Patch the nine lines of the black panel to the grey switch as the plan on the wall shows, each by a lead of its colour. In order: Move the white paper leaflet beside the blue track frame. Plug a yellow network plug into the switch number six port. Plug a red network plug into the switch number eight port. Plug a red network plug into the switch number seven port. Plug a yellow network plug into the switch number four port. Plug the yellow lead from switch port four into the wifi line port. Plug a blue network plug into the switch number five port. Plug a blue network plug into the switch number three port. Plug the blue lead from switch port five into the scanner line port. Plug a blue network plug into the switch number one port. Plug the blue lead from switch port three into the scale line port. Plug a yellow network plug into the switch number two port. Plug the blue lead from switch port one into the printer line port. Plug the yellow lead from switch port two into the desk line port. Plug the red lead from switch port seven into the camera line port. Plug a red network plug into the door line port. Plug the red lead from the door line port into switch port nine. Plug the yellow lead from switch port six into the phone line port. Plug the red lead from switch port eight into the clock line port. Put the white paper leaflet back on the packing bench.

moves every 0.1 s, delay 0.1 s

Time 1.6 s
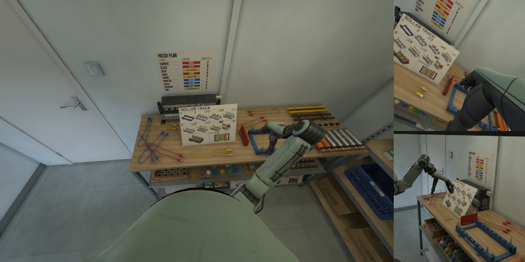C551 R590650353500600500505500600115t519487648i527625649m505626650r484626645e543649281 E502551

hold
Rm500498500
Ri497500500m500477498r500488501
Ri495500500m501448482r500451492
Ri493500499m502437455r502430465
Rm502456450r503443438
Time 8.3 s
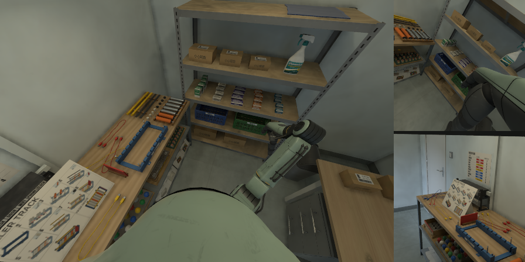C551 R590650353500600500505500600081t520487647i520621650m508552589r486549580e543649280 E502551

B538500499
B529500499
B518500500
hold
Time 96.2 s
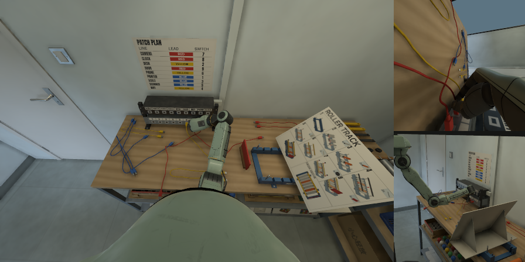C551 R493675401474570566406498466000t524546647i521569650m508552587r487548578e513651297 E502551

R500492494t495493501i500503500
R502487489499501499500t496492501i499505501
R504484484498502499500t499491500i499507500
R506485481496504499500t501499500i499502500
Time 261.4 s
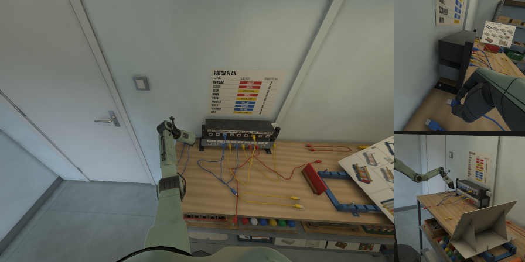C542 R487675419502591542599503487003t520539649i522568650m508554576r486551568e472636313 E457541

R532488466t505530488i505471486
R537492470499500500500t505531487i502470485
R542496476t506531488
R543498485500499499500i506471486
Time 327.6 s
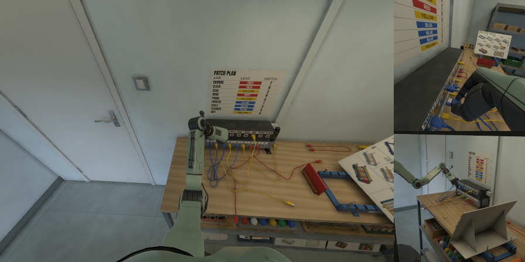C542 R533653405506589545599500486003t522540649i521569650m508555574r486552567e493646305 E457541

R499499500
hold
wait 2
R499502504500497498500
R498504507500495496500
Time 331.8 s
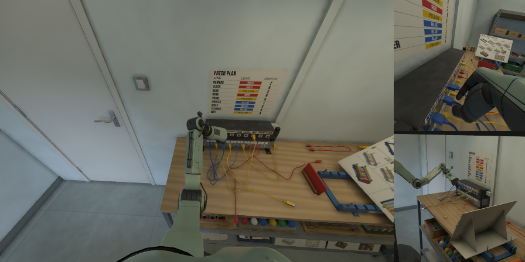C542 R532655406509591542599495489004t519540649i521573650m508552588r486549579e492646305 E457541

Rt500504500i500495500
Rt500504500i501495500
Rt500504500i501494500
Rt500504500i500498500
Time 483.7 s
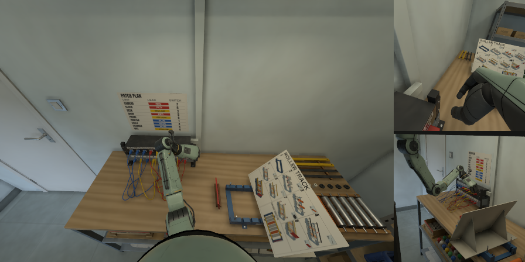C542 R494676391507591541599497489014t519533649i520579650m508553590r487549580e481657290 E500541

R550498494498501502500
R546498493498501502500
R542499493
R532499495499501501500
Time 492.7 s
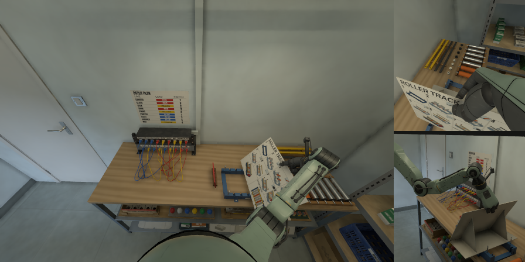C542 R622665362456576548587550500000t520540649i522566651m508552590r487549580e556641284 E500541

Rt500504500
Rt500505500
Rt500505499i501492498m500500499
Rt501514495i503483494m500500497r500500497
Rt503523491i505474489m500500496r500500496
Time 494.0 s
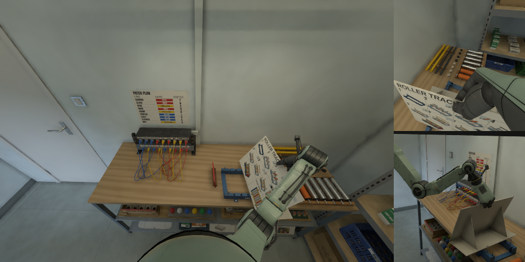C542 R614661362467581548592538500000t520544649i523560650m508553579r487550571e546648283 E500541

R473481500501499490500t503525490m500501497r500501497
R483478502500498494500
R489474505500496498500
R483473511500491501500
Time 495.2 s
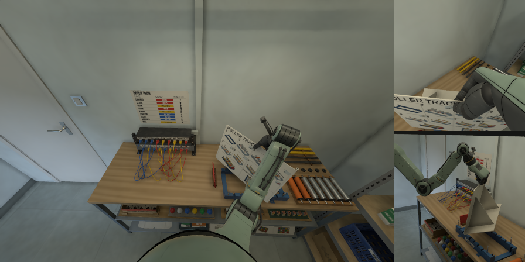C542 R579639376460586532586523546000t518545648i523560650m508554576r486551568e539646293 E500541

R478498514500481501500
R479499514500482501500t506525490r500501500
R479499514501482500500
R478500514501481500500
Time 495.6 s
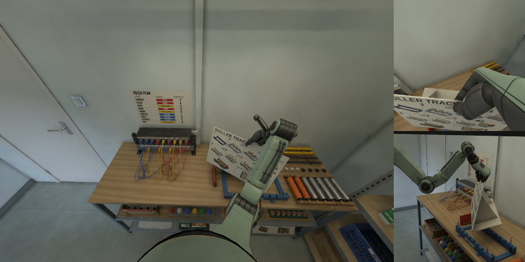C542 R569638382452585519569524568000t518545648i523560650m508554576r486551568e540643297 E500541

R477499514500481501500
R475500515500482501500
R474500516501482500500
R470501516501481500500
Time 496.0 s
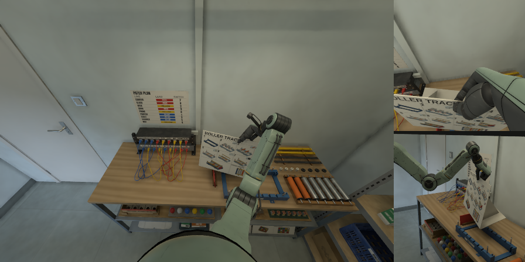C542 R558639388448585505547524585000t519545648i523560650m508554576r486552568e540639302 E500541

R465500516500482500500
R458500517500484500500
R451500517501486501500
R447499513501489501500
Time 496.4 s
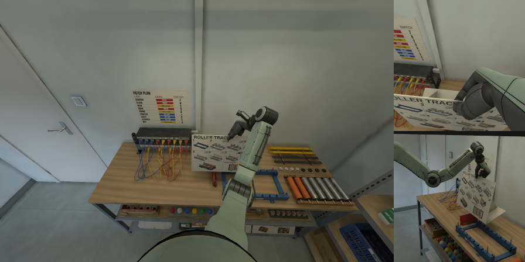C542 R543639395449585490521524595000t519545648i523560650m508554576r486552568e535635309 E500541

R446499509500493500500
R446499506500496500500i505477490
R447499503
R446499501
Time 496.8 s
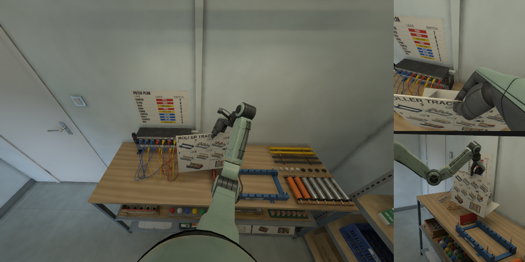C542 R519640399451585484509523597000t519545648i523560650m508554576r486552568e524636313 E500541

R446500499
R446500498
R446502496500501501500
R446503495
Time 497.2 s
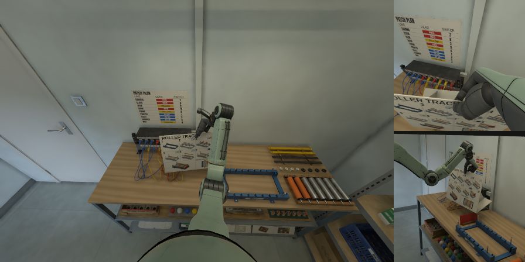C542 R495640399451586484509523597000t519545648i523560650m508554576r486552568e512640313 E500541

R447505494
R450510494
R454516494
R467525495
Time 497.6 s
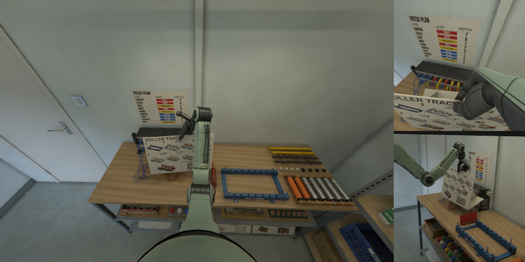C542 R472643397450585485510523597000t519545648i523560650m508554576r486552568e499644310 E500541

R482534497t507525490
R493542501499501501500
R500546505498501501500
R502539513495500501500
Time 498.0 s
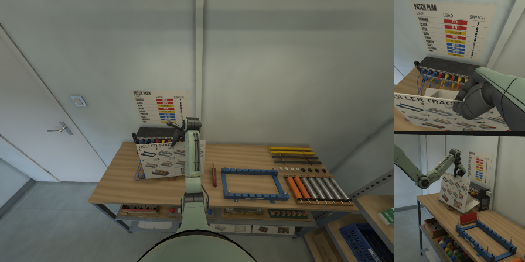C542 R462657397450585484510524597000t519545648i523560650m508554576r486552568e495650303 E500541

R503528523492500501500
R503518528490501501500
R503513527490501501500
R504511525491500500500
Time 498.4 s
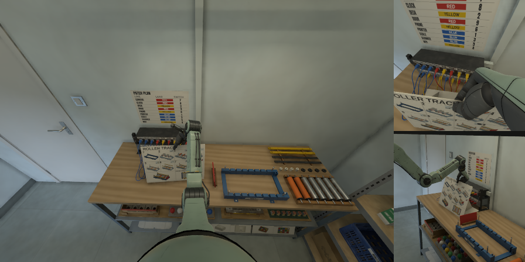C542 R462671405448582474510536593000t520544648i523559650m508554576r486552568e495645309 E500541

R504511520492500500500
R502510516494501501500
R501509513496501501500
R501507509497501500500i504479490
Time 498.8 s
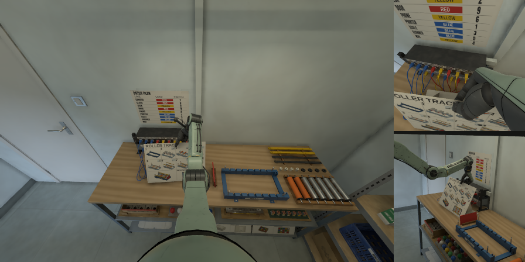C542 R464674413448577463508547588000t520544648i523559649m508554576r486552567e496632322 E500541

R500506505
hold
R499505500500501500500
hold
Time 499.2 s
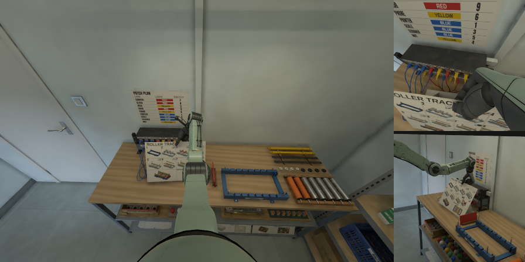C541 R464675416448576461509550586000t520544648i523559649m508554576r486552568e496627326 E500541

hold
hold
R499500498t504520493i502484494
R500497497t502507498i501494498
R500497498t500499500i501500500
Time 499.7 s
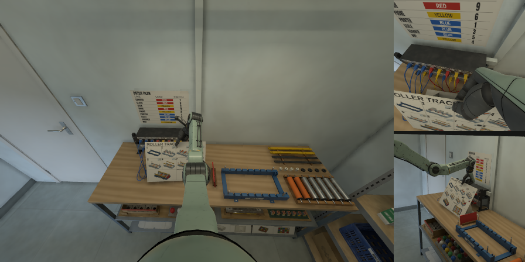C542 R464675416448576461509550586000t520544648i523560650m508554576r486552568e496628325 E500541

R500497500t501500500i501498499
R499490503i500499500
R499481507t501501500
R499472509t501499499i500502499
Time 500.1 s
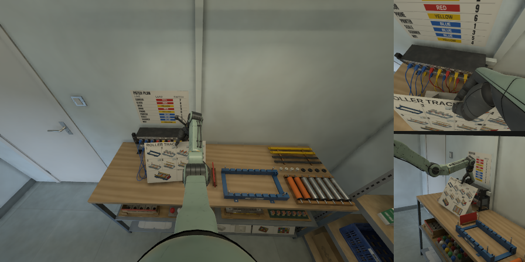C542 R464673415447576462509550586000t519542649i523561650m508554576r486552568e496628325 E500541

R499466510t501495499i500506499m500500501r500499501
R499466509t500492500i498514500m500499507r500498506
R499470507t500490500i498516501m500499508
R500477504t499490501i497515501m500500504r500499507
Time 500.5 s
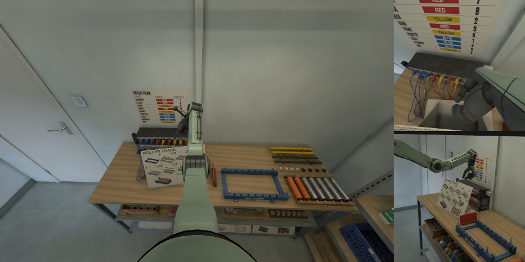C542 R464659420447576462509550586004t520538648i523567649m508553578r487550570e496620330 E500541

R500484503t500489500i498512500m500498505r500499506
R500492502i499509500m500498505r500499505
Rt500497500i499505500m500499504
Rm500501502
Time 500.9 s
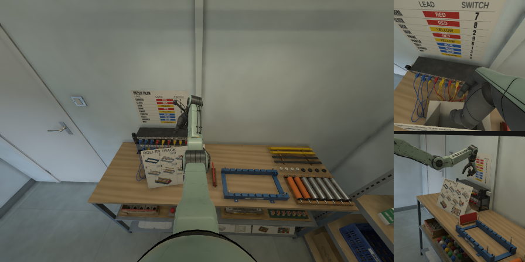C542 R464652421447576462509550586023t520525648i520584650m508551586r487549578e496615332 E500541

Rt500501500m500501502r500500501
R500501498t500501500m500501502
R502505490501498500500
R503511481503495500500
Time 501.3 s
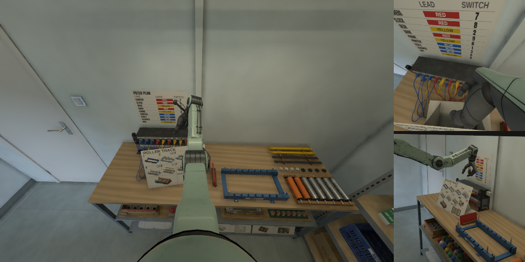C542 R464652420448576462509550586025t520525649i519587650m508552589r487549580e496616332 E500541

R503518472504492500500
R502523467505490500500
R499524471506489501500
R497522478506489501500
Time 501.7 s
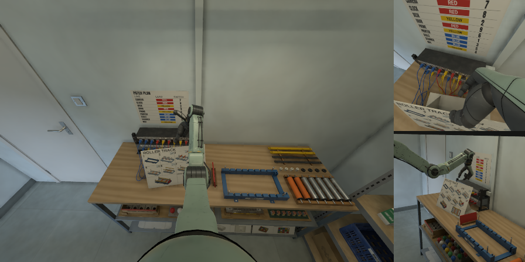C542 R465660408453579461498543590025t520525649i519587650m508552589r487549580e497631323 E500541

R496517486504491500500
R495513491502494500500
R494512494
R494514494
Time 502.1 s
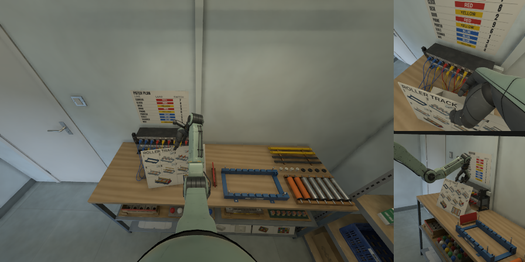C542 R463668402457581461488538592025t520525649i519587650m508552589r487549580e497639315 E500541

R494513493
R495510494
R497506497
hold
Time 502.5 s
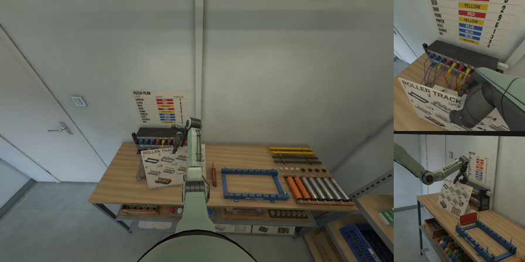C542 R461673400457581461487538592025t520525649i519587650m508552589r487549579e496642312 E500541

hold
Rt500502500i500499500
Rt500505500i501495500
hold
Rt499504500i500495500
Rt500504500i500496500
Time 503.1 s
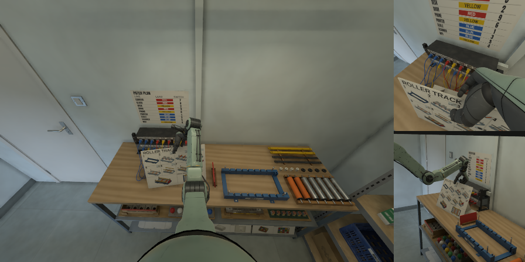C542 R461673400457581461487538592019t520529649i520583650m508552589r487549579e495642312 E500541

Rt500504500i500496500
Rt500504500i500495500
Rt500504500i501495500
Rt500504500i501495500
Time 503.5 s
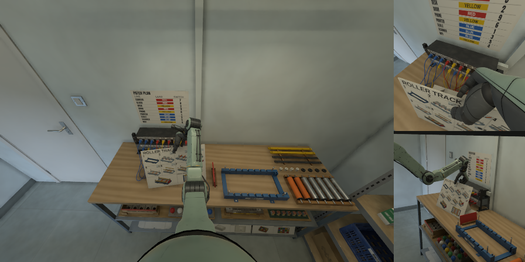C542 R461673400457581461487538592012t520534649i520578650m508552589r487549579e495642312 E500541

Rt500504500i501495500
Rt500504500i500495500
Rt500504500i500495500
Rt499504500i500495500
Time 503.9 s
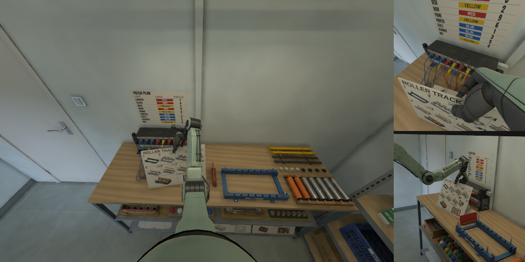C542 R461673400457581461487538592004t520539649i521572650m508552589r487549579e495642312 E500541

Rt500504500i501495500
Rt500504500i500501500
Rt500505500i500502500
Rt500505500
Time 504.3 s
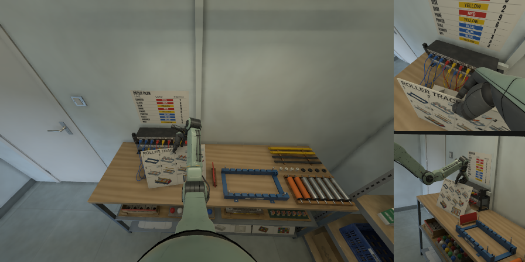C542 R461673400457581461487538592000t520544649i522568651m508552589r487549579e495642312 E500541

Rt500505500
Rt500502499i500496499
Rt501509496i502488496m500500498r500500498
Rt502517493i503481493m500499496r500500496
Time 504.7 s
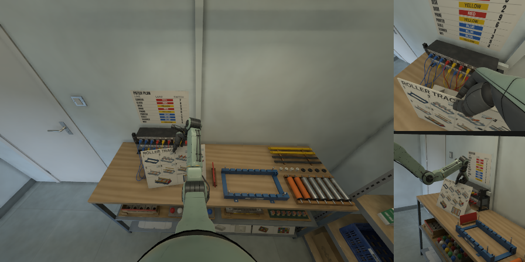C542 R461673400457581460487538592000t520548649i522569650m508552589r487549580e495642312 E500541

Rt502520492i503481492
Rt502518493i503484493m500500496r500500497
R500500500t501510497i502491497m500500496r500500497
Rt501509497i502492497m500500496r500500497
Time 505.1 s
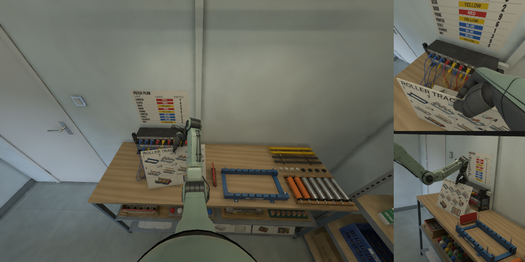C542 R461673400457581460487538592000t520549648i522565649m508551585r487549575e495642312 E500541

R500499499501500500500i501492497m500500496r500501497
R500496496502500500500i501491497m500500496r500501497
R501492492504500501500
R503488488507501501500t501510496i502490496m500501497r500501497
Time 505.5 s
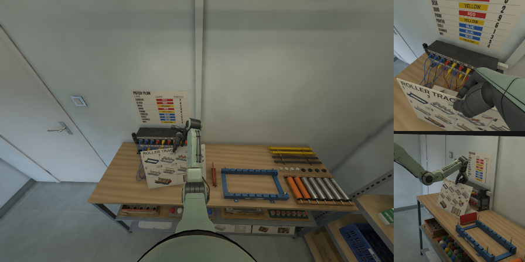C542 R461673399457582462488537592000t520549648i522566649m508552580r487550571e495643311 E500541

R505485488509502501500t501509497i501491497r500501497
R505488496507504501500t502510496i502490496m500501498
R504494505504506501500t502513495i502487495m500501498r500501499
R502502512501505501500t502515494i503484494m500501499
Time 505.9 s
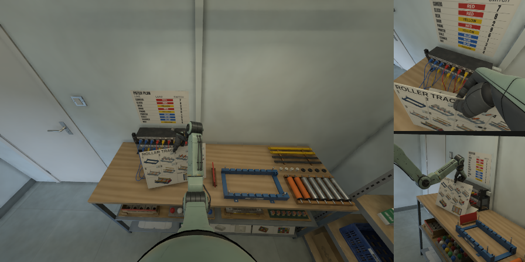C542 R462668396455585473491526596000t519549648i522566650m508553577r487551568e496649304 E500541

R501509514499503500500t503517493i503482493
R500508512497501500500t503520492i504480492
R500505509497500500500t503522491i504478490
hold
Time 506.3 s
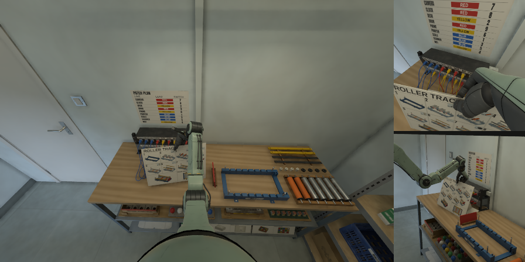C542 R463670401453585474495527596000t520550648i524566650m508554576r486552568e496648306 E500541

R500501501
Rt504522491
hold
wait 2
R500495497500498500500
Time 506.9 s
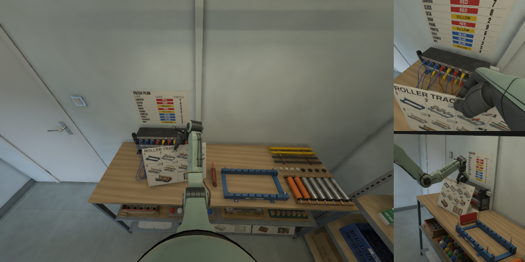C542 R463671402453584473495528596000t519550648i522565649m508554576r486552568e496646308 E500541

R500491495501494500500
R500490496502489501500
R500493496501487501500
R499498499499487500500
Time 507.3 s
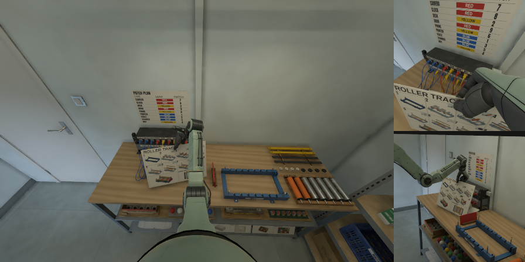C542 R463668400456585470486526595000t519550648i522565649m508554576r486552568e497645309 E500541

R497503502498489500500
R496507506497493499500
R495509508496496499500
R496507508496499499500
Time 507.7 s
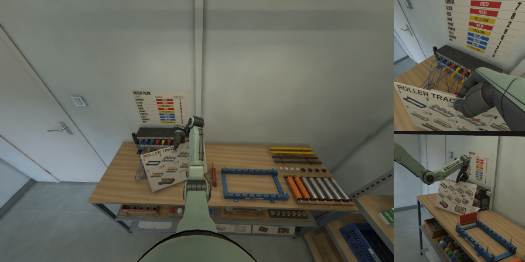C542 R462669401462584461472529591000t519550648i522565649m508554576r486552568e497640314 E500541

R497505507497500499500
R498504506498500499500
R498504506498500499500
R498502504
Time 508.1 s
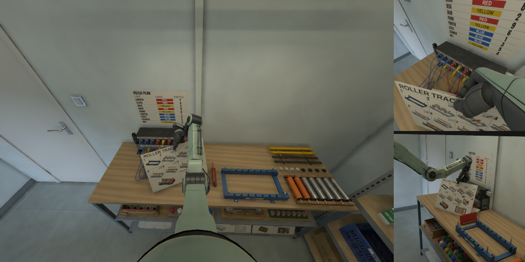C542 R460672404464582456471535589000t520550648i522565649m508554576r486552568e496635319 E500541

hold
hold
hold
hold
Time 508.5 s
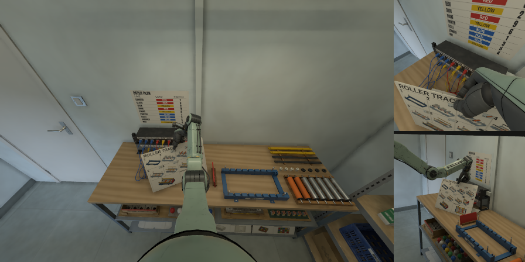C542 R460673405464582455471536589000t520550648i522565649m508554576r486552568e495634320 E500541

hold
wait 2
R501501498
R501502497t505522491i504479491
R501502497
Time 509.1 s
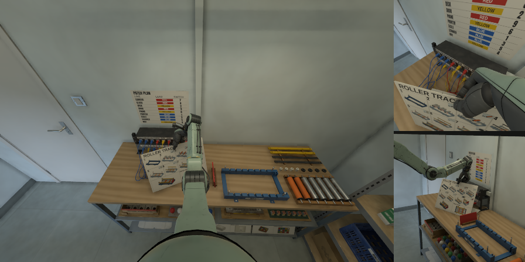C542 R460673404464582455471536589000t520550648i522565649m508554576r486552568e495635319 E500541

R501501498t504517494i503484494
R501501499t501506498i501494498
Rt499500500i499500500
Rt499499500i499500500
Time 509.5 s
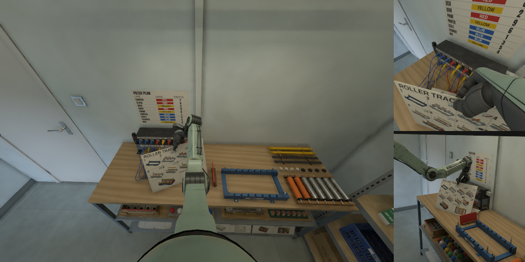C542 R461674404464582456471535589000t520549648i523566650m508554576r486552568e496636319 E500541

Ri500501500
Rt500500499
Rt500498499i500503499
Rt500491500i499508500m500499503r500499503
Rt500485500i498512500m500497505r500499506
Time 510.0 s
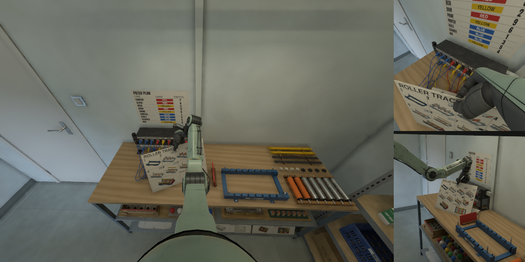C542 R461674403464582455471536589000t520546648i522568649m508554576r486552568e496636319 E500541

Rt500489501i499508501m500499508r500499506
Rt500495501m500500505r500499506
Ri500501500m500500503r500498506
Rm500500503r500498506
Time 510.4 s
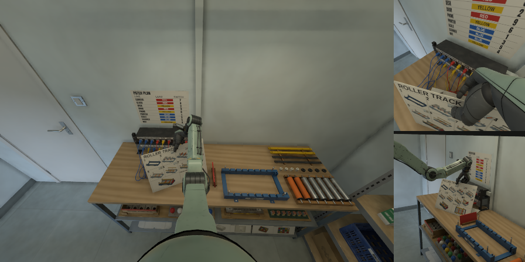C542 R461674404464582455471536589013t519533648i521579650m508552583r487550574e496635319 E500541

Rr500499505
R499500499t500499500i499502500m500500503r500500505
R498491501t500495500i499505500m500500503
R498479504i499505500
